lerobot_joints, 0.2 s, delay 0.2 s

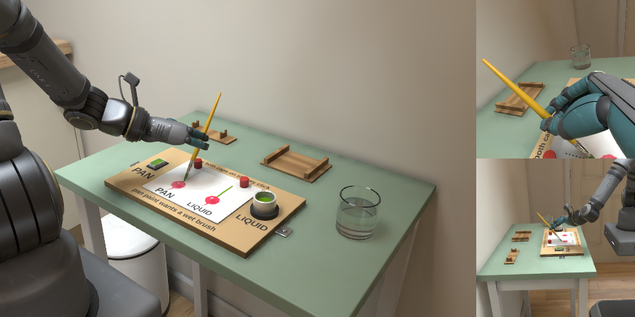R joints -78 30 -40 125 111 -50 29, 474 106 890, 84 0 -54, 0 -100 0, 4, tips 13 34 105, 17 50 106, 4 51 105. Torso joints 480. Base. Camera -77 -404 1248, 71 53 -47, 60 -80 1
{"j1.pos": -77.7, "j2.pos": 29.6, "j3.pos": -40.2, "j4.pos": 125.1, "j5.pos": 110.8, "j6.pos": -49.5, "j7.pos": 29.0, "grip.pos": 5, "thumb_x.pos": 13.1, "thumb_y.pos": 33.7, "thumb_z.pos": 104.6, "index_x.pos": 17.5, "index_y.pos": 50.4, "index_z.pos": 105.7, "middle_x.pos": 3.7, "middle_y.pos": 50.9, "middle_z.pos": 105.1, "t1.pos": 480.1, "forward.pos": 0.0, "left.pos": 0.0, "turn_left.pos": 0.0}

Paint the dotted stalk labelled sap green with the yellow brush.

{"j1.pos": -74.4, "j2.pos": 32.3, "j3.pos": -39.8, "j4.pos": 121.1, "j5.pos": 111.3, "j6.pos": -47.8, "j7.pos": 26.8, "grip.pos": 0, "thumb_x.pos": 14.0, "thumb_y.pos": 48.6, "thumb_z.pos": 98.8, "index_x.pos": 17.0, "index_y.pos": 41.7, "index_z.pos": 102.8, "middle_x.pos": 3.9, "middle_y.pos": 45.2, "middle_z.pos": 102.7, "t1.pos": 480.1, "forward.pos": -0.1, "left.pos": -0.2, "turn_left.pos": 0.0}
